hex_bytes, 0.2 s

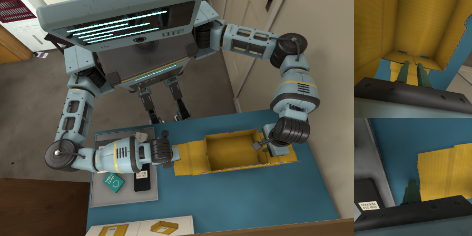R -105 780 117, 1 100 0, 98 -1 22, 0. L 296 722 160, 0 100 0, -12 0 99, 22. Base. Camera 798, -8 92 38, 100 9 0

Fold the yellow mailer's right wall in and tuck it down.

7F9804853800800800FFA800800800800800800C92800800800
